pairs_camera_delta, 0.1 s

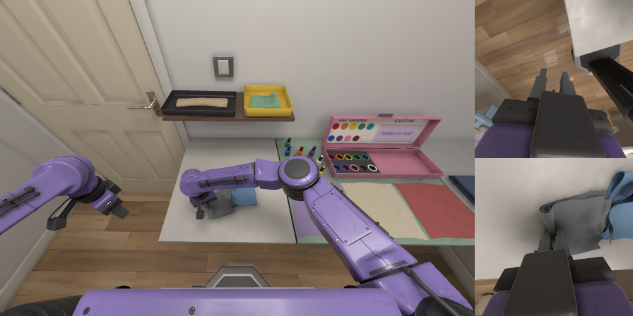R -120 206 698, 15 59 79, 94 -34 8, 13. L -380 170 510, -1 64 76, 87 38 -32, 30. Base. Head 0 50. Camera 682, 0 -64 -77

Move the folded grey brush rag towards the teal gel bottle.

R: position x=+3 y=+0 z=+2 grip=-4 | L: position x=+0 y=+0 z=+0 | base forward=+0 left=+0 turn_left=+0.0
